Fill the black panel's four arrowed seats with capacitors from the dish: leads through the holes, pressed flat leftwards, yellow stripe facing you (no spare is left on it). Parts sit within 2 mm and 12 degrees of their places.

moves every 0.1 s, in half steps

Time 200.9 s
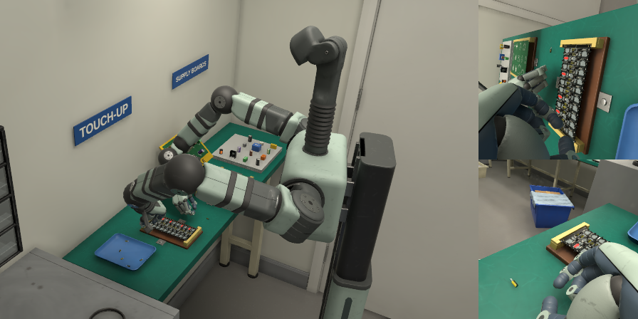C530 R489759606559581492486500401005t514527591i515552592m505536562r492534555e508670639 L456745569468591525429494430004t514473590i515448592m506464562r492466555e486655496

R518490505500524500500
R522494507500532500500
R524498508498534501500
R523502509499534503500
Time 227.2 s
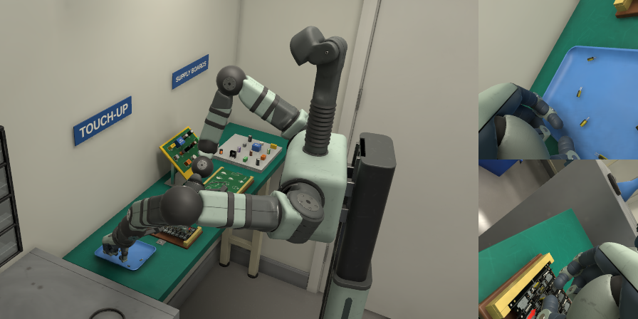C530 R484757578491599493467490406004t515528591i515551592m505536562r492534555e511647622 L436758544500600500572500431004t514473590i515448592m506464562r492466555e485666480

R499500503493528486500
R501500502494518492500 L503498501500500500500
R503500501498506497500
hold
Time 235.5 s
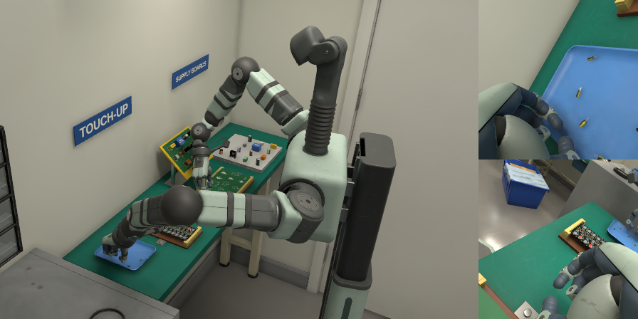C530 R500750629535593489473499404004t514527591i515551591m505536562r492534555e523649648 L436759544500600500572500431004t514473590i515448592m506464562r492466555e485666481

R518496545501494490500
R506498513
hold
hold
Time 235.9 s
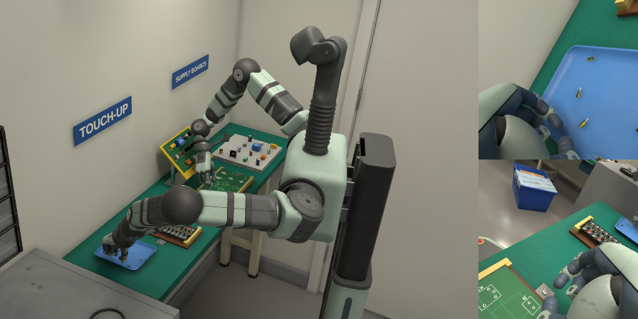C530 R502750635539591490476500403004t514527591i515551591m505536562r492534555e524650650 L436759545500600500572500431004t514473590i515448592m506464562r492466555e485666481

hold
hold
R501498497
hold
R502498496
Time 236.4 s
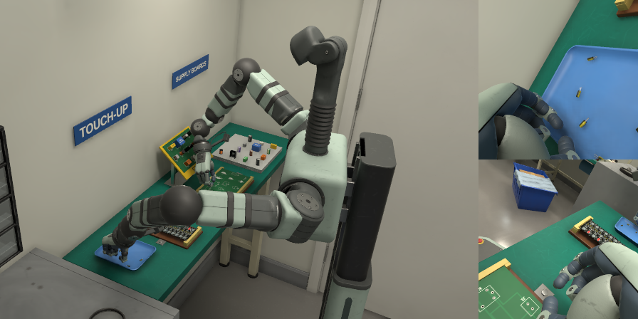C530 R502750634539591490476500403004t514527591i515551591m505536562r492534555e524650650 L436759545500600500572500431004t514473590i515448592m506464562r492466555e485666481

hold
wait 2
L503500501
L503502505
L504504507500502500500
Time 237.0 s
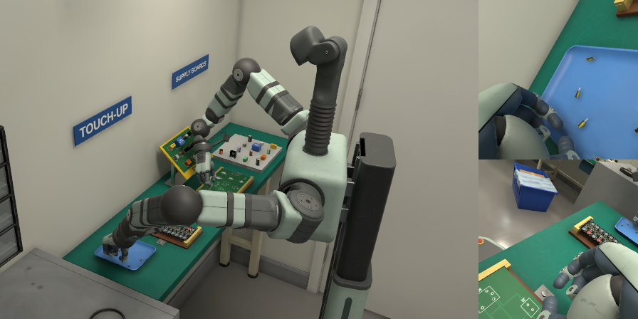C530 R502750634539591490476500403004t514527591i515551591m505536562r492534555e524650650 L436759545500600500572500431004t514473590i515448592m506464562r492466555e485666481

L504504507
L504504507
L504504509500502500500
L504504509
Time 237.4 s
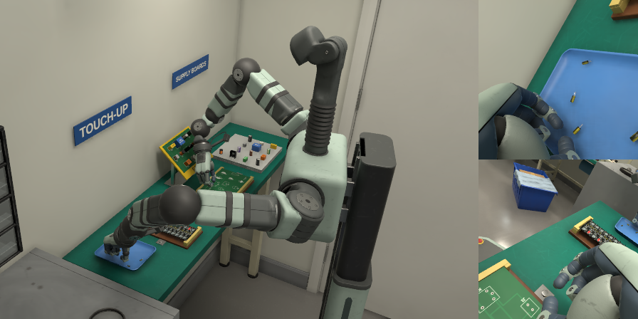C530 R502750634539591490476500403004t514527591i515551591m505536562r492534555e524650650 L437760547500600500571500430004t514473590i515448592m506464562r492466555e484667483

L504504507
L504504507
L503504505501502502500
L502506503
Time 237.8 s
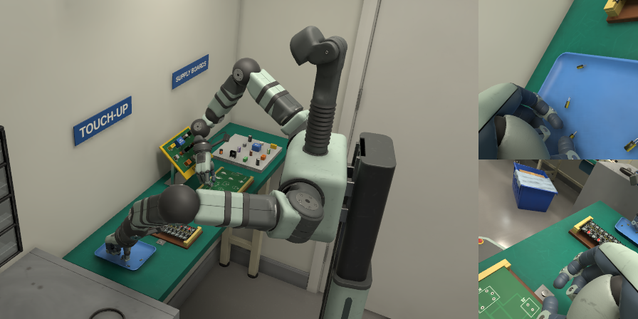C530 R502750634539591490476500403004t514527591i515551591m505536562r492534555e524650650 L437761549500600500571500429004t514473590i515448592m506464562r492466555e484668484

L503508501500500500500
L503506501
L502504499
L502504499
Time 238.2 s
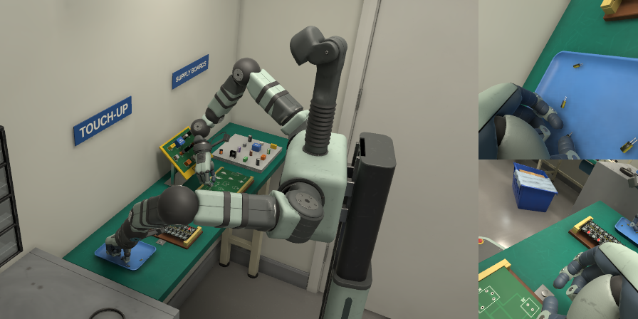C530 R502750634539591490476500403004t514527591i515551591m505536562r492534555e524650650 L437763549500600500570500429004t514473590i515448592m506464562r492466555e483669485

L503504498
L502504499
L502504499
L502498499
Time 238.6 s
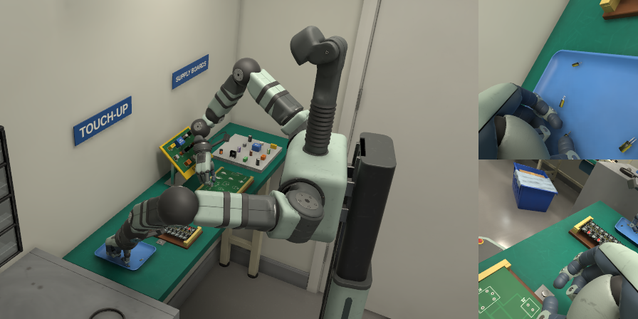C530 R502750634539592490476500403004t514527591i515551591m505536562r492534555e524650650 L437763549500600501570501429004t514473590i515449591m506464562r492466555e483669485

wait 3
Li499500501
hold
L503498498
hold
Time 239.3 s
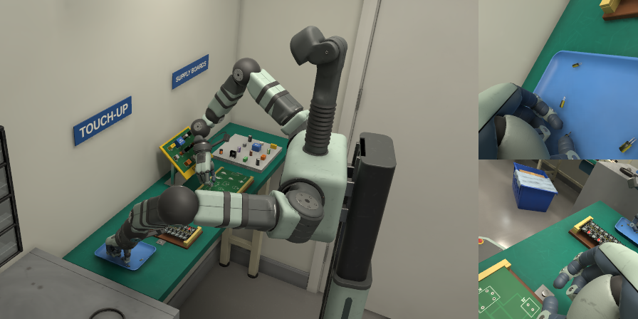C530 R502750634539591490476500403004t514527591i515551591m505536562r492534555e524650650 L437763549500600500570500429004t514473590i515449592m506464562r492466555e483669485

L502498499
hold
hold
hold
Li500500499
hold
L502500496
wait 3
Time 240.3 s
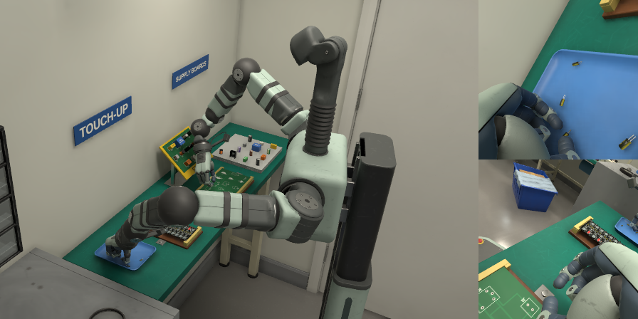C530 R502750634539591490476500403004t514527591i515551591m505536562r492534555e524650650 L438763549500600500570500429004t514473590i515449591m506464562r492466555e483669484

hold
hold
L503500501
hold
L502502499
L502502499
L502498499
Li500499501
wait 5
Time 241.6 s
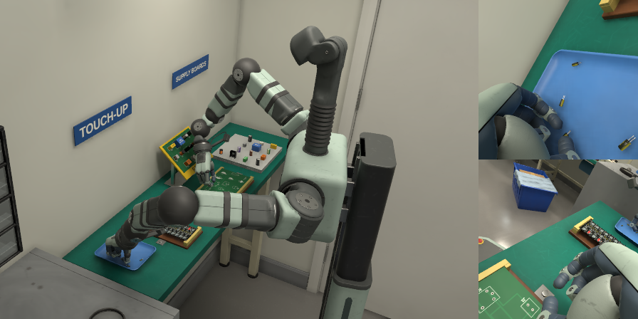C530 R502750634539591490476500403004t514527591i515551591m505536562r492534555e524650650 L438763549500600500570500429004t514473590i515449591m506464562r492466555e483669485

L502498499
hold
hold
hold
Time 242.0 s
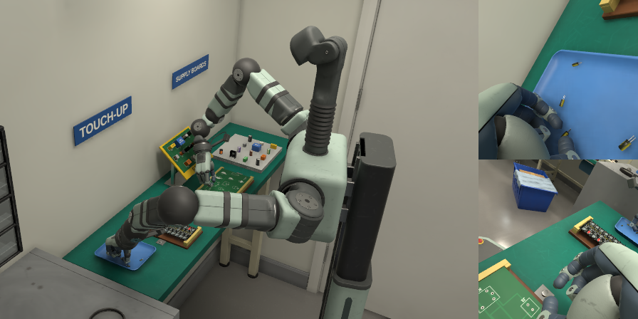C530 R502750634539591490476500403004t514527591i515551591m505536562r492534555e524650650 L438763549500600500570500429004t514473590i515448592m506464562r492466555e483669484

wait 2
Lt500499500i500502500
Lt500495500i500505500
hold
Li501505500
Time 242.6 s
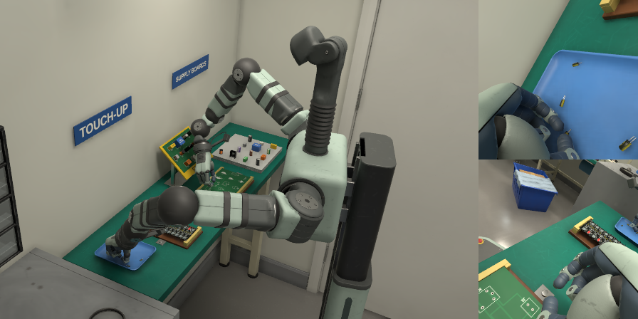C530 R502750634539591490476500403004t514527591i515551591m505536562r492534555e524650650 L437763549500600500570500429000t514469590i515452592m506464562r492466555e483669484

Lt500497500i501505500
Lt500497500i501505499
Lt500501500i500501500
Lt500499498i500502498m500500499r500500499
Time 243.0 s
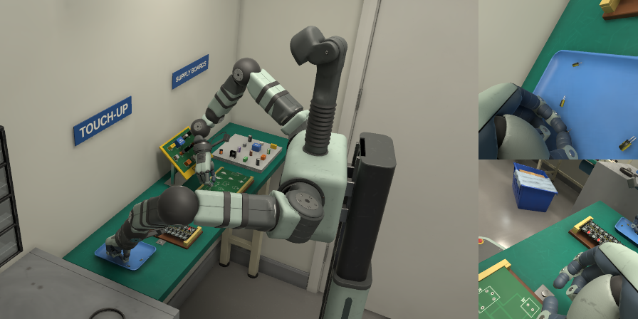C530 R502750634539591490476500403004t514527591i515551591m505536562r492534555e524650650 L438763549500600500570500429000t514468591i516455592m506464562r492466555e483669484

Lm500500498r500500498
Lt500497499i500503499m500500497
Lt501497499r500500498
Lm500500497r500500498
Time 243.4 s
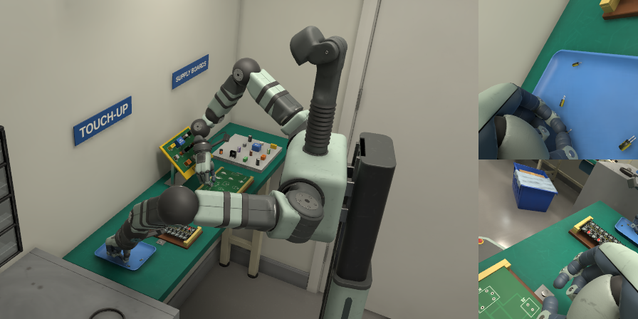C530 R502750634539591490476500403004t514527591i515551591m505536562r492534555e524650650 L438763549500600500570500429000t514468590i516456592m506464559r492466553e483669484

L502494499r500500498
L502490499
L502484499
L502482499t500497499r500499499
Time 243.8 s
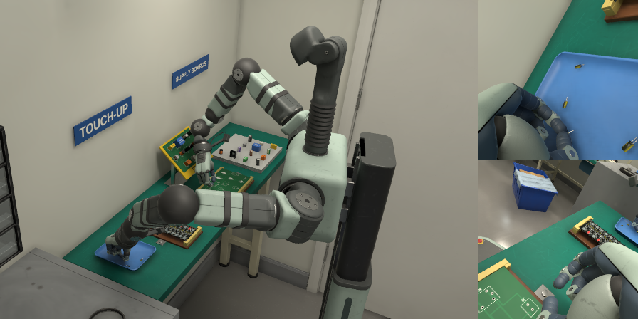C530 R502750634539591490476500403004t514527591i515551591m505536562r492534555e524650650 L438762549500600500570500429000t515468590i516456592m506464557r492466552e484668484

L502486499
hold
hold
L502500499
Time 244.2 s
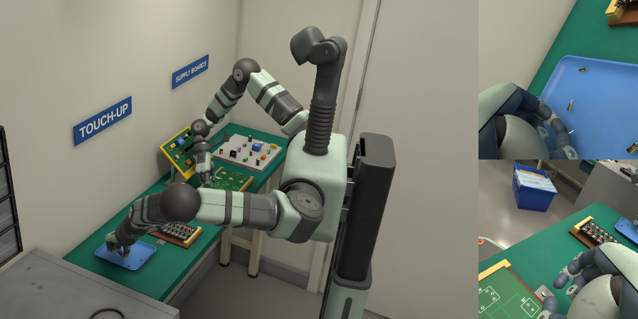C530 R502750634539591490476500403004t514527591i515551591m505536562r492534555e524650650 L438760549500600500570500429000t514468590i516456592m506464557r492465551e484667484

L504498502500502500500
L517484515500508500500
L533470528500514500500
L550464543500524500500
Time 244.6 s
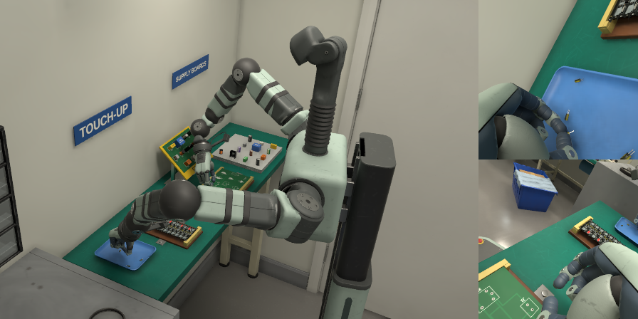C530 R502750634539591490476500403004t514527591i515551591m505536562r492534555e524650650 L441757552500600500566500425000t514468590i516456592m506464557r492465551e484664485

L563464554500532500500
L567466561500534500500
L569470564500534500500
L571478563500534500500e499488534
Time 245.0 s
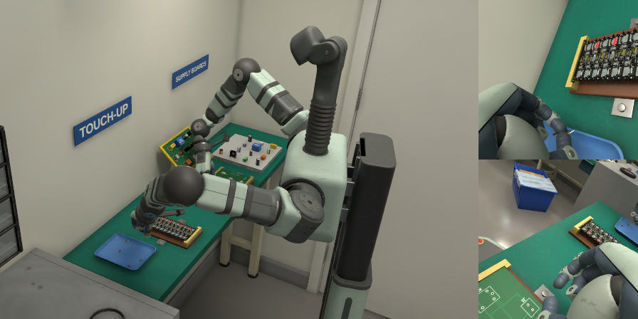C530 R502750634539591490476500403004t514527591i515551591m505536562r492534555e524650650 L453751563500600500549500413000t514468590i516456592m506464557r492465551e485658490

L572484565500536500500e497494538
L575492565500536500500
L573498567502536499500
L572506565502536499500
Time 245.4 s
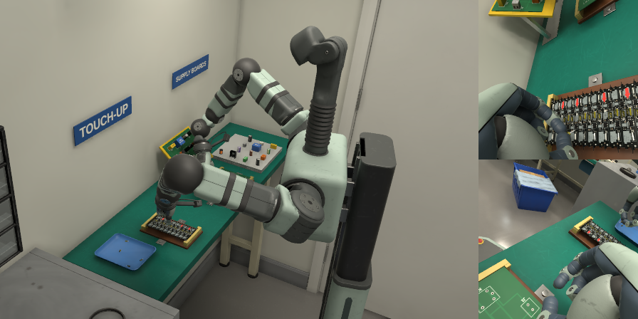C530 R502750634539591490476500403004t514527591i515551591m505536562r492534555e524650650 L471748579500600500520500402000t514468590i516456592m506464557r492465551e485657500

L571514563500536500500
L571522563500534500500
L569530560500534500500
L565536558501532502500
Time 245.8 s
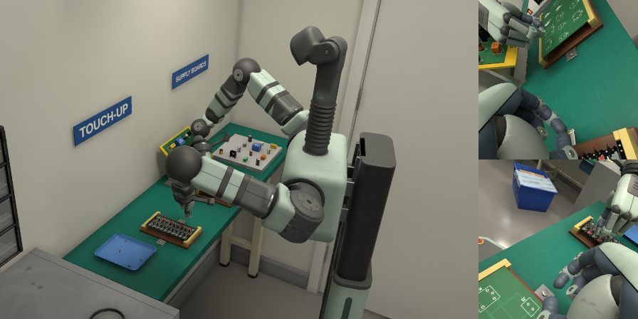C530 R502750634539591490476500403004t514527591i515551591m505536562r492534555e524650650 L486753594500600499494499400000t514468590i516456592m506464557r492465551e484660514

L562538553501530502500e501540562
L549536542502524499500
L535534527502516499500
L513526513
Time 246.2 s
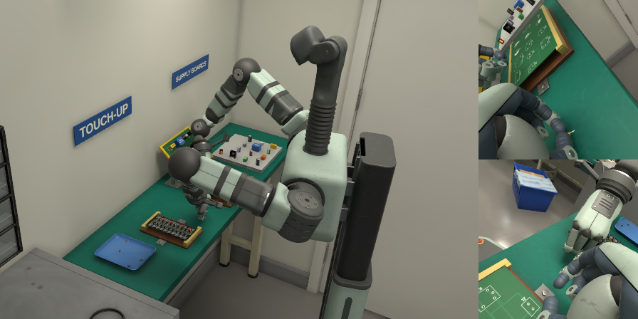C530 R502750635539592490476500403004t514527591i515551591m505536562r492534555e524650650 L497761603500600500476500403000t514468590i516456592m506464557r492465551e485668526

L498514504
L493508500500500500500
L493504500
L496502498i501504498m500499499
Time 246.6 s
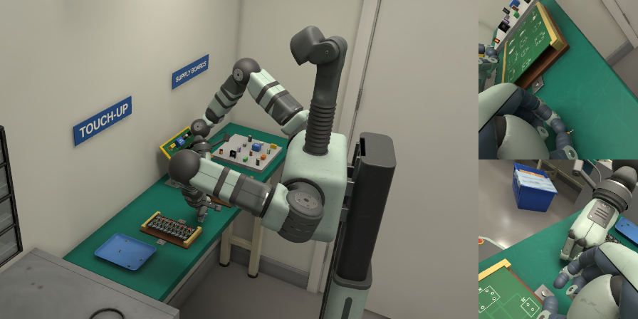C530 R502750634539591490476500403004t514527591i515551591m505536562r492534555e524650650 L495764604500600500475500403000t514468590i516456592m506464557r492465551e485670527

L499500498
L499500498
hold
hold
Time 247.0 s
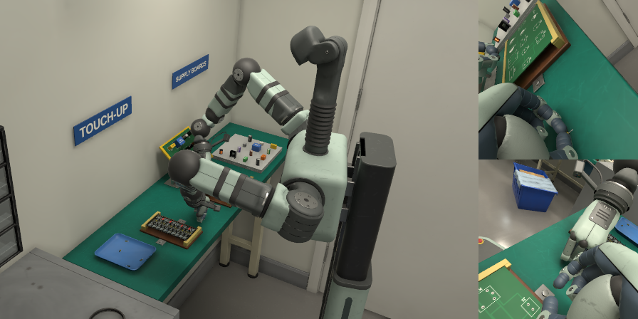C530 R502750634539591490476500403004t514527591i515551591m505536562r492534555e524650650 L495764604500600500475500403000t514468590i516456592m506463556r492465551e485670527

hold
hold
Lt500498499i500502498
Lt500499500i500501500
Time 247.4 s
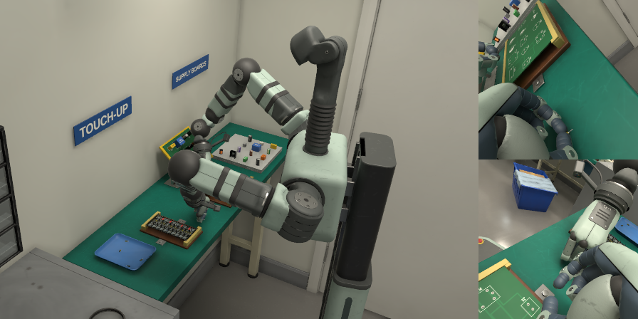C530 R502750634539591490476500403004t514527591i515551591m505536562r492534555e524650650 L495764604500600500475500403000t514468591i516457592m506463556r492465551e485670527

Lt500501500i500499500
hold
Lt500502500i500499500
Lt500503500i499496500m500500502r500500501
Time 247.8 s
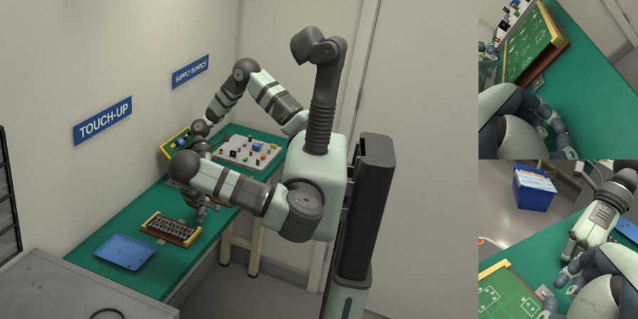C530 R502750634539591490476500403004t514527591i515551591m505536562r492534555e524650650 L495764604500600500475500403000t514469591i516456592m506463556r492465551e485670527

Lt500505500i499493500m500501504r500501503
Lm500501504r500501504
Lt500501500m499500504
Lr500500502
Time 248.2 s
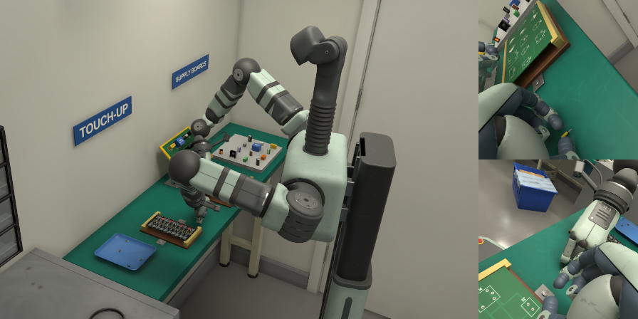C530 R502750634539591490476500403004t514527591i515551591m505536562r492534555e524650650 L495764604500600500475500403005t514473591i515449592m506464561r492466554e485670527

hold
Lm500500501
hold
L502490499
L501478497
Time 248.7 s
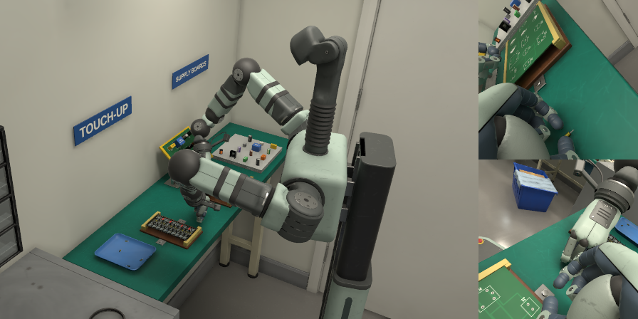C530 R502750634539591490476500403004t514527591i515551591m505536562r492534555e524650650 L495764604500600500475500403004t514473591i515449592m505463562r492466555e485670527

L501470497
L499466496
L488468486499504503500
R500500493 L474470476500508507500
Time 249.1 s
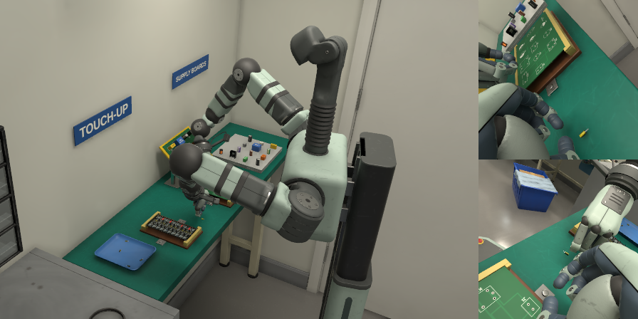C530 R502750634539592490476500403004t514527591i515551591m505536562r492534555e524650650 L493756603498600500473499404004t514473591i515449592m505463562r492466555e485664525

R485508467498500494500 L457474461503516512500
R470516436497500488500 L444478448504522517500
R463520423497500485500 L433480443503524519500
R465522422496500483500 L431480440506526520500e497486452
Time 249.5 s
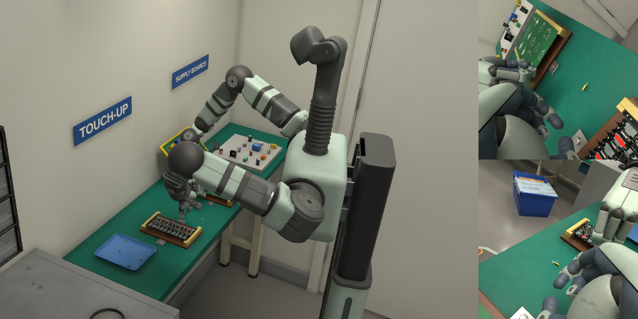C530 R496754621548587488476500403004t514527591i515551591m505536562r492534555e518656647 L479752592485599504458497409004t514473591i515449592m505463562r492466555e485658517

R467522426496500483500 L431480440506526520500e496492450
R469522432497500485500 L431482440506526520500
R474522443498500489500 L430482438508526519500
R481522457498502494500 L430482438509524518500
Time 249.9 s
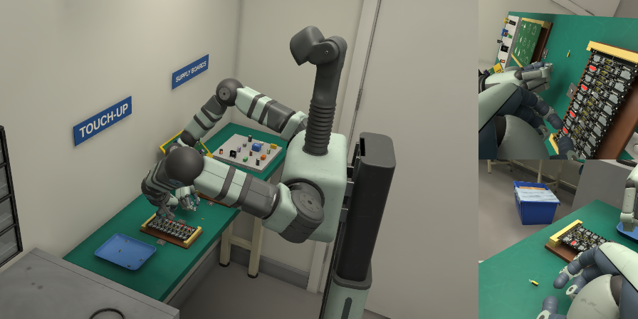C530 R489759608556581487476501403004t514527591i515551591m505536562r492534555e512666643 L463748580473595514442495419004t514473591i515449592m505463562r492466555e485656506

R492514477 L429480437511524519500
L437482441509524518500
R503498498 L461488463505516511500
L487496487
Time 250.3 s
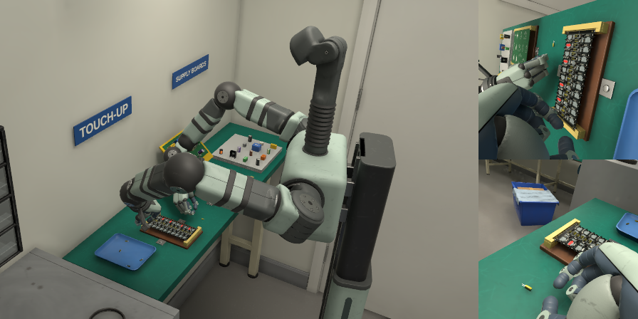C530 R489760606557581486475501403004t514527591i515551591m505536562r492534555e511668642 L452745570466591523432493427004t514473591i515449592m505463562r492466555e485656499

hold
hold
hold
hold
R509500496500502500500
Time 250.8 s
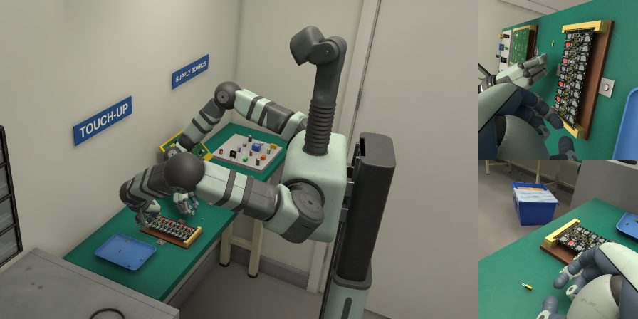C530 R489760606557581486475500403004t514527591i515551591m505536562r492534555e511668642 L452745570466591523432493427004t514473591i515449592m505463562r492466555e485656499

R516504492500504500500
R519506489500504500500
R519506489500504500500
R519506489500504500500
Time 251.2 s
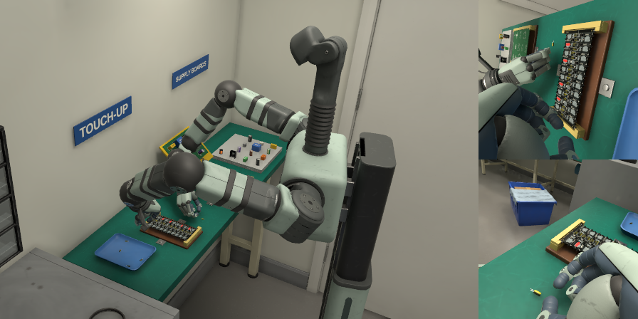C530 R492761604556581484473500404004t514527591i515551591m505536562r492534555e511667642 L452745570466591523432493427004t514473591i515449592m505463562r492466555e485656499

R519506489500506500500
R519506489
R519506492500504500500
R511508495
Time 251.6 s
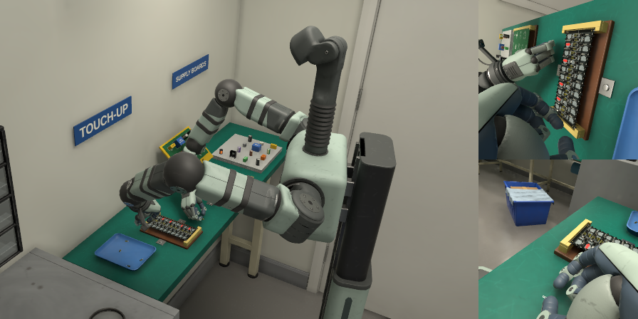C530 R496763602556581482469500405004t514527591i515551591m505536562r492534555e511666642 L452745570466591523432493427004t514473591i515449592m505463562r492466555e485656499

R503508498
R502508499
R502506499
hold
